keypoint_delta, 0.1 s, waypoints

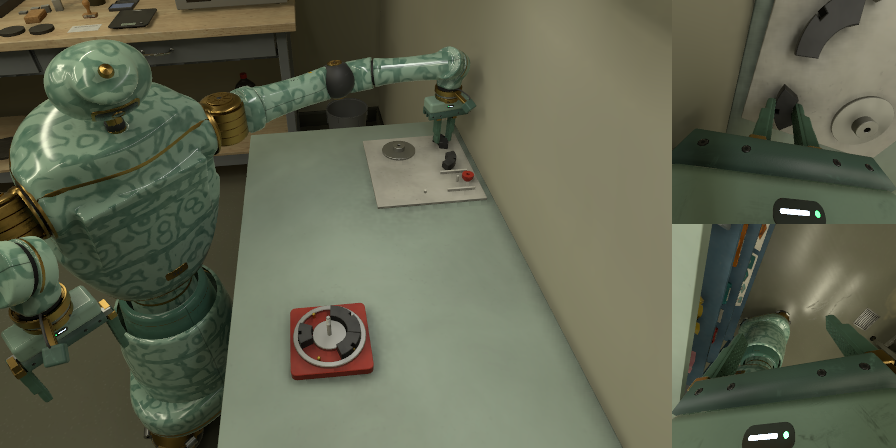R -404 617 385, 0 100 0, -68 0 -73, 110. L 268 715 1141, 0 100 0, -97 0 -26, 24. Base. Camera 748, -3 67 74, 100 4 0

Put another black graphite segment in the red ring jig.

R500500499501499500501500500 L501486500505500501493500498 B500500500
